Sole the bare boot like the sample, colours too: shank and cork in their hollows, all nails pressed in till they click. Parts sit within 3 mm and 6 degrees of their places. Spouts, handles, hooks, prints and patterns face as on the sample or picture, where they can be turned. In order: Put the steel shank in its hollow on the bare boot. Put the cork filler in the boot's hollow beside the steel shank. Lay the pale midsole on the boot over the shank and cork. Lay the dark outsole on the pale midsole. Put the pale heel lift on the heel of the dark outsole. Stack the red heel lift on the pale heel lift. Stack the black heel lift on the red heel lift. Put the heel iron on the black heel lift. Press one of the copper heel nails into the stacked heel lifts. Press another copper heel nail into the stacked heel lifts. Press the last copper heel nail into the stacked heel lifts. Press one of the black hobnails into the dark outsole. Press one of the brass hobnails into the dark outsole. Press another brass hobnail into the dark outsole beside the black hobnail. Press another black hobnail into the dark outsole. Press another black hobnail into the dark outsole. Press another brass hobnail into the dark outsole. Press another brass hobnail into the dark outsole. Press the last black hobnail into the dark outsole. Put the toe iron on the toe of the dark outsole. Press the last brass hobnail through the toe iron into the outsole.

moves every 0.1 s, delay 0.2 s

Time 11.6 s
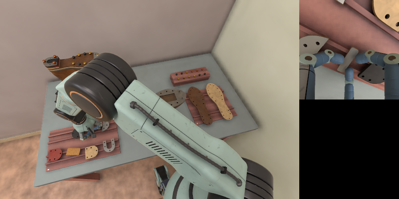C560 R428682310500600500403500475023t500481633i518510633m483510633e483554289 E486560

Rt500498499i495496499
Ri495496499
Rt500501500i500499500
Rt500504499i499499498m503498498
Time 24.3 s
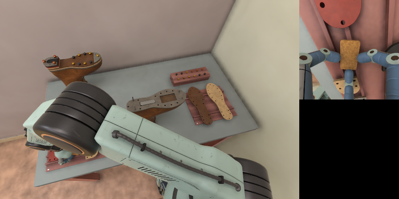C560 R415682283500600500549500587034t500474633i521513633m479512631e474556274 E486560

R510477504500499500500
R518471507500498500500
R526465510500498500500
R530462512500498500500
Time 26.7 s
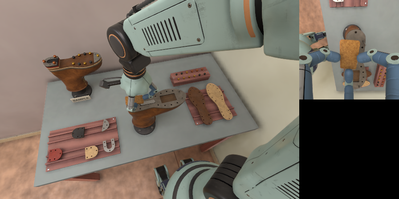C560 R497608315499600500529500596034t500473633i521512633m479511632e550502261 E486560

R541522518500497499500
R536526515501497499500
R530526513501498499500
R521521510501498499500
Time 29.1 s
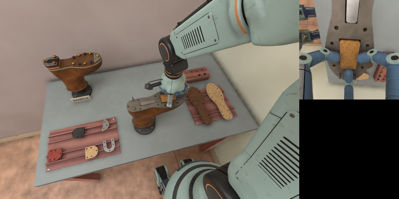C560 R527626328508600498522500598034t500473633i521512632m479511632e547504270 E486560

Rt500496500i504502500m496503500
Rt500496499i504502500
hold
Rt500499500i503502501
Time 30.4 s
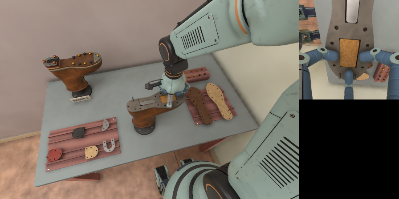C560 R527626327507600498522500598044t500469633i526515632m475514632e547504270 E486560

R501491499501500505500t500501500i499500500
R501494500501500504500
R500497500
hold
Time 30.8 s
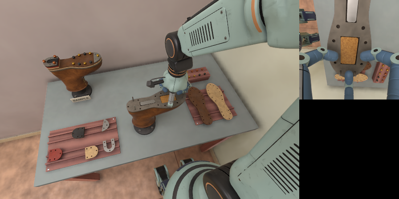C560 R527622328501600500522500598045t500469633i527516633m474514632e549503266 E486560

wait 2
Rt500498502i501501502m498501503
Rt500488509i511506509m489507510
Rt500469515i527515515m472516515
Rt500456512i537521512m463521512
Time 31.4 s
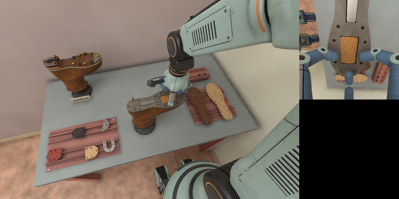C560 R527622327500600500522500598045t500469633i526516633m474515633e550502265 E486560

Rt500465505i533519505m467519505
Rt500476498i521512499m478513499
Rt500490498m490506498
Ri504502499
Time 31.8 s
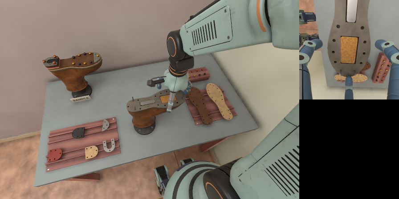C560 R527622327500600500522500598126t500428649i561535648m439535649e550502265 E486560

hold
R503497501t500508500i491495500m510495500
R509492504t500511500i491495500m508495500
R518488509500499500500t500504501i496498502m504498502
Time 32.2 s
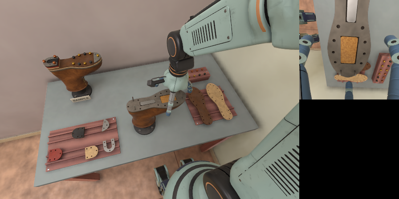C560 R527622327500600500522500598142t500418647i571541647m429541647e550502265 E486560

R529487514t500501499i499499499m501499499
R538491518500499500500t500500499i498499499m502499499
R543499520i499499499m501499499
R545506522500499499500t500504500i498499499m501499499
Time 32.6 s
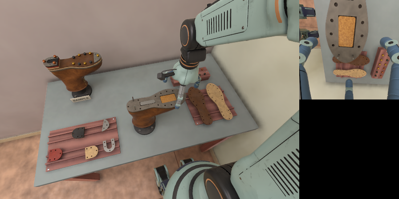C560 R537617332500600500521500598131t500426647i563537648m437536648e551502263 E486560

R546512523500498499500t500504501i496498501m504498501
R545517522t500502501i499499500m501500500
R544521521501499499500t500503501i496498501m504498501
R543523520501499499500t500499500i501501500m499501500
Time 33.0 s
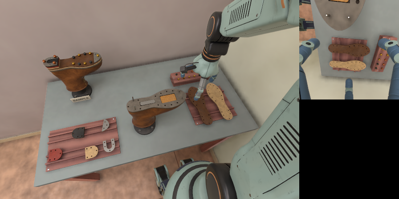C560 R557620342499600500519501598123t500430647i560535647m440535647e552504271 E486560

R543525521t500502500i496498500m504498500
R541527520500499499500t500499499i502501499m498501499
R540529519
R539532519501499499500
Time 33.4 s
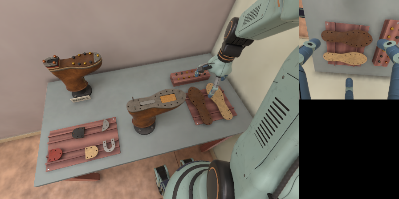C560 R576630350499600500518500598120t500431647i558534647m442534647e558509285 E486560

R537535518501499499500
R533538516501498500500
R529541515
R524543512500499499500
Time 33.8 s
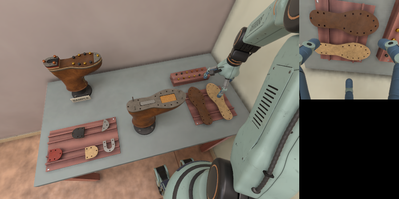C560 R593645358500600500516500599124t500430646i560535646m439535647e567518300 E486560

R516542508500499499500
R509536505
R504526502
R501515501
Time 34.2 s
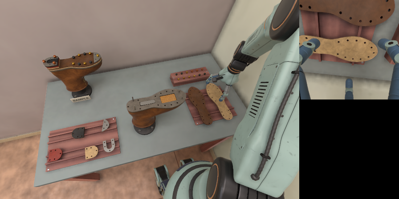C560 R602663362499600499514501599124t500430646i560535646m439535647e576531312 E486560

R500506500
hold
hold
hold
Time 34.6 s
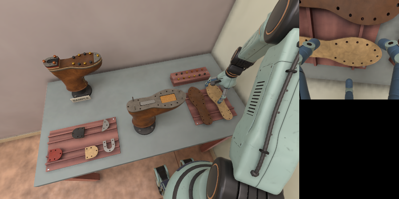C560 R603668363500600500514500599124t500430646i560535646m439535647e578536316 E486560

R500505500
R500511499
R500516499
R500518498
R500516499
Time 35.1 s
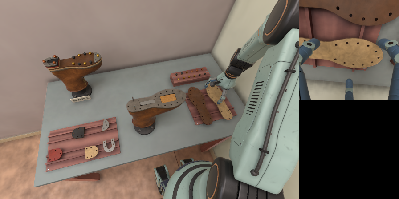C560 R603671362500600500514500599124t500430646i560535646m439535647e579539318 E486560

R500512500
R500509500
R500508500
R500505500
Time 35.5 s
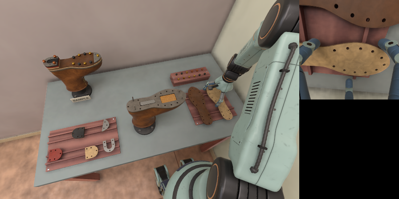C560 R603677362500600500514500599124t500430646i560535646m439535647e580542320 E486560

hold
hold
Rt500506500i495497500m505497500
hold
Ri495497500
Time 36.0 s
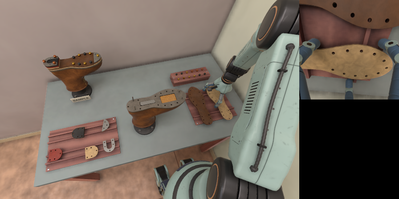C560 R603680362500600500514500599124t500430646i560535646m439535647e580543321 E486560

Rt500502500i495497500m505497500
Ri495497500m505497500
Rt500498500i495497500
Rt500499500i498499500m502499500
Rt500505501i491496501m509496501
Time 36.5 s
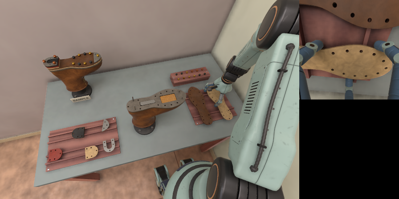C560 R603680362500600500514500599109t500436646i554530646m446531646e580543321 E486560

Rt500512501i484492500m516492500
Rt500514501i480489500m520489500
Ri481491499m520490499
Ri481495499m522490499
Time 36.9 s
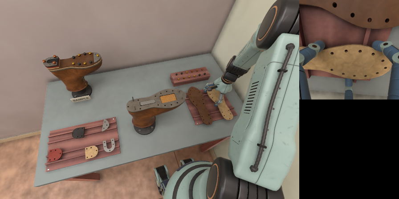C560 R603680362500600500514500599103t500440647i551527647m447529646e580543321 E486560

Rt500506500i481498499
Ri481499499m521492500
Ri480500499
Ri480500499
Ri480500499
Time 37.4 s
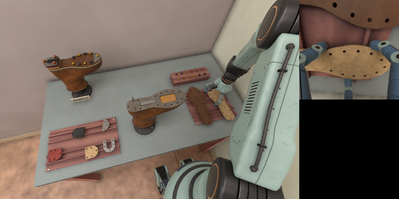C560 R603680362500600500514500599100t500443648i550524647m446529647e580543321 E486560

R500497500
R500492500i481500499
R499486500500501500500i481500499m523493500
R498481499500505500500t500504500
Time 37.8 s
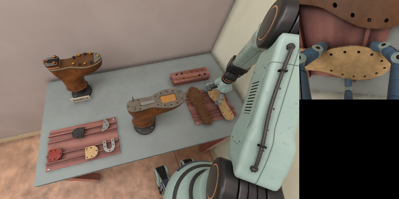C560 R603679362500600500514500599100t500444648i549526647m445529647e580543320 E486560

R496473498500509500500i480499499
R493465496500512500500m524493499
R488461495500514500500t499503500i480499499
R484461493499514500500
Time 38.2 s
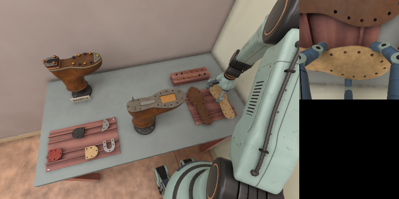C560 R601669361500600500523500597100t500444648i548527647m445530647e578537317 E486560

R481461492499515500500t499502500
R479462492500515500500t499502500
R477462490500515500500t499502500m524493499
R475464489499515500500t499502500
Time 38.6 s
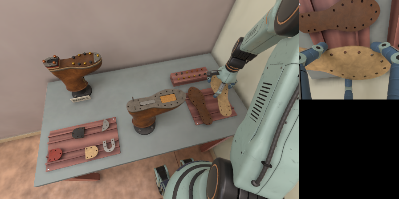C560 R594651358500600500545500590100t500444648i549527647m445530647e571525307 E486560

R473465489499515501500t499502500m525494499
R472466489500515501500t499502500
R472467488500514500500t499502500
R471467488499514500500t499502500
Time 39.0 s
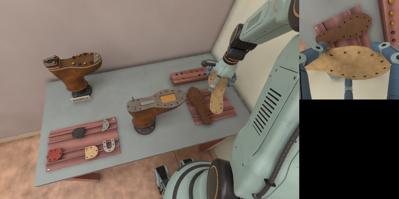C560 R583636354500600500564500577100t500444648i549527647m445530647e563514295 E486560

R470468488499515501500t499501500
R469469488499515501500t499501500m525494499
R469471487499515500500t499501500
R469473487500515500500t499501500
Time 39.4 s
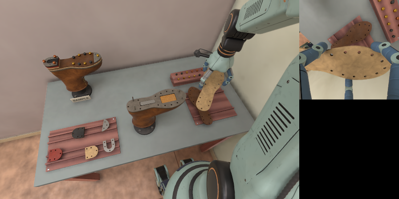C560 R570621349500600501579499561100t500444648i549527647m445531647e557507281 E486560

R467475487500515501500t499501500i480498499m525494499
R467478486499515501500t499501500
R467481486499516501500t499501500
R467485486500517500500t499501500m525494499
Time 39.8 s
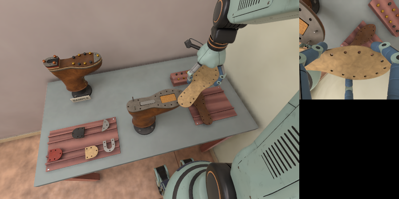C560 R555609343500600501591499541101t500444648i549527647m446531647e553503269 E486560

R466489486500517500500t499501500
R466494486499516501500t499501500
R466500487499517501500t499501500m525495499
R466507487500517501500t499501500
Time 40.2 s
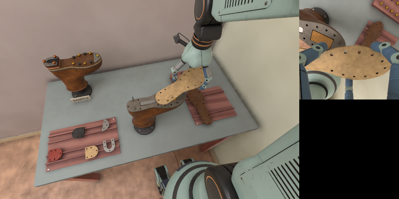C560 R541603337501600501599499517101t500444648i549527647m446531647e552501260 E486560

R468512487500516501500t499501500
R472516488499514501500t499501500
R478517491499511500500t499501500
R486514494500508500500t499501500
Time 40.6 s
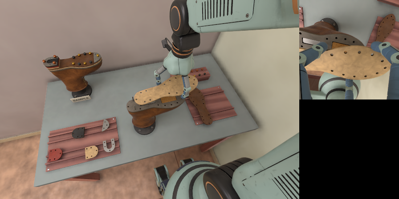C560 R526607331500600500600500493101t500444648i549527647m446532647e552501259 E486560

R492509497500505501500t499501500
R497503498t499501500
Rt499501500
R500500500t499501500
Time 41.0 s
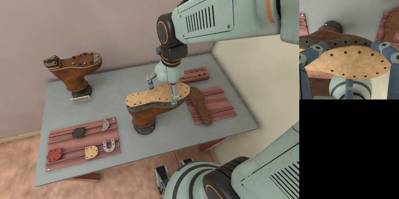C560 R520612328500600500598500482101t500444648i549527647m446532647e551502262 E486560

Rt499501500
R500502501t499501500
R499506501500500501500t499501500
R499510501500499502500t499501500
R499511500t499501500
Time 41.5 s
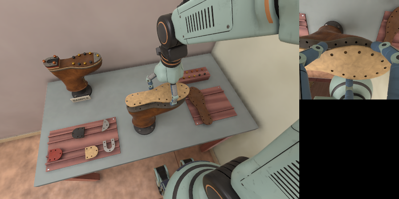C560 R520614329499600500598501482101t500444648i549527647m446532647e550502263 E486560

R500510500t499501500
R500510500t499501500m525494499
R500510500t499501500
R500510500t499501500
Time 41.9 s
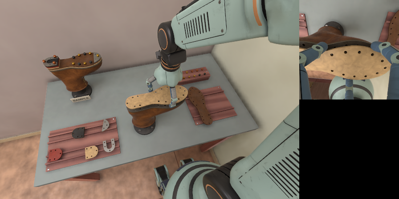C560 R520618329498600500599502483101t500444648i549527647m446532647e549502265 E486560

R500510500t499501500
R500510500t499501500
R500508500t499501500
Rt499501500
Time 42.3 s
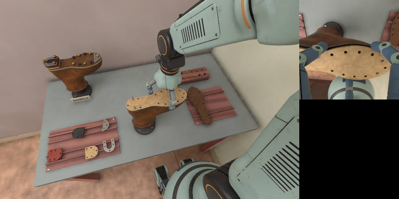C560 R520622329498600500599502483101t500444648i549527647m446532647e548503268 E486560

Rt499501500
Rt499501500
Rt499501500
Rt499500500i490498500m512497501
Ri500500501m500500501
Rt500498500i502501500m498501500
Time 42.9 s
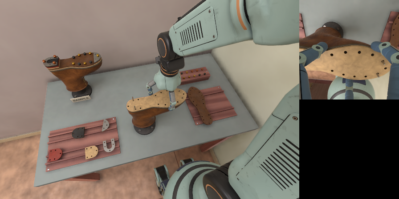C560 R520624329498600500599502483101t500444648i549527647m446532647e548503269 E486560

Rt500495500i503503500m497502500
Rt500491500i507505500m495503500
Rt500491499i508506499m495503499
Ri505504499m498501499
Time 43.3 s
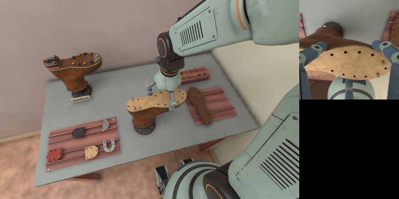C560 R520624329498600500599502483107t500441648i552529647m443533647e548503269 E486560

Rm502499499
Rm502498500
hold
hold
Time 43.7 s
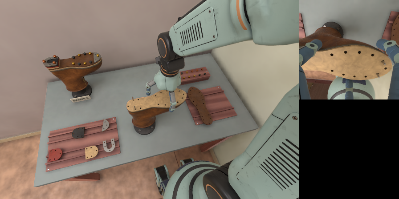C560 R520624329498600500599502483118t500434647i558533647m442534646e548503269 E486560

hold
R500494500
R501487501t500496500i502502500m497502500
R506483502500497500500
R511482505500493500500t500497500
R518478509500488500500
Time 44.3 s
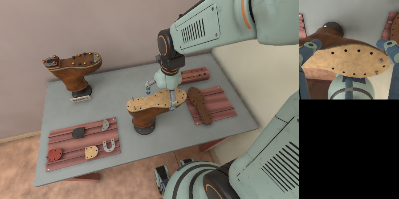C560 R520621329498600500599502483119t500433647i559534647m441534646e548503267 E486560

R523476512500485499500i501500500
R527477514500484499500
R529481514500483500500
R530487515500483500500
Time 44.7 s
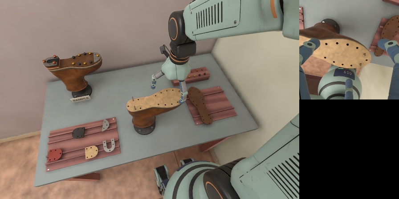C560 R527612332498600500600502499124t500430647i560535647m439535646e551502263 E486560

R531491516501483499500
R532497516501483499500
R533503516500483499500
R534510517500483499500
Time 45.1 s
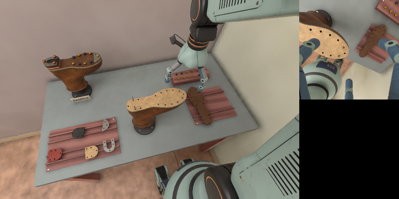C560 R541605339498600500597502525125t500430647i561535647m439535646e552502263 E486560

R533516517501483500500
R531521515501483500500
R527526513501483499500
R523530511501483499500
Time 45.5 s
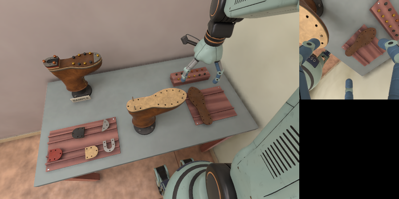C560 R555609346498600500587502549125t500430647i561535647m439535646e553503270 E486560

R519532509500484499500
R515534508500484499500
R513536507501483500500
R511538505501483500500
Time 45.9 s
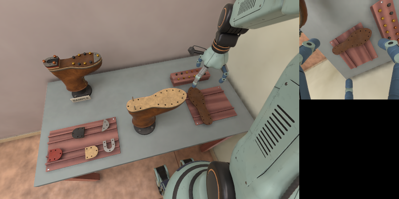C560 R566622351499600499572501569125t500430647i561535647m439535646e555507282 E486560

R509538504501484499500
R507539504501484499500
R505541503500483500500
R504541502500484500500
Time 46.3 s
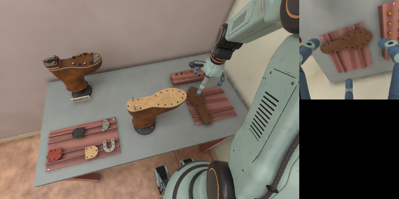C560 R571638354500600500552500585125t500430647i561535647m439535646e558513294 E486560

R503540502501484500500
R502538501501485500500
R501534500501487500500
R501526500501490499500
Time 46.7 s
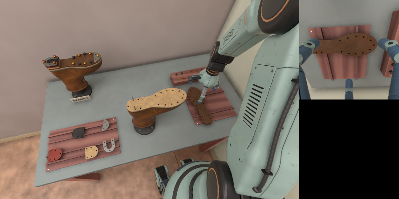C560 R573656355500600500529501596125t500430647i561535647m439535646e561522306 E486560

R500517500500494499500
R500508500500497500500
hold
hold
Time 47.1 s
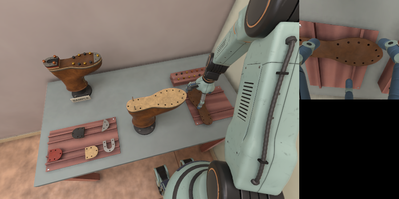C560 R573668355500600500514500599125t500430647i561535647m439535646e562529313 E486560

hold
R500508501
R500517501
R500519501
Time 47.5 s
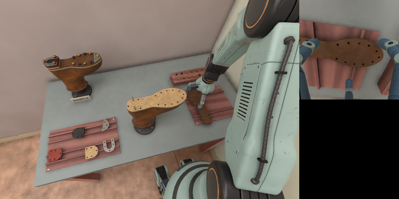C560 R573669355500600500513500599125t500430647i561535647m439535646e562530313 E486560

R500518500
R500515500
R500512500
R500507500
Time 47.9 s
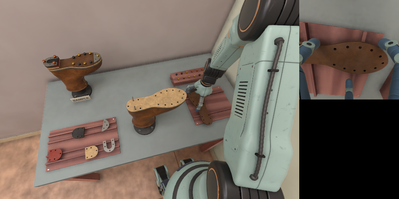C560 R573676355500600500513500599125t500430647i561535647m439535646e563535318 E486560

hold
hold
Rt500505500i496498500m505497500
hold
Rt500505500i496498500m505497500
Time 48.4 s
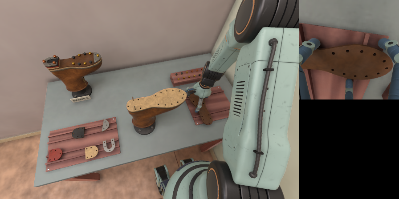C560 R573680355500600500513500599124t500430647i561535647m439535646e564537320 E486560

Ri496497500m505497500
Rt500502500i496497500m505497500
Rt500502500i495497500m505497500
Rt500503500i495498500m505497500
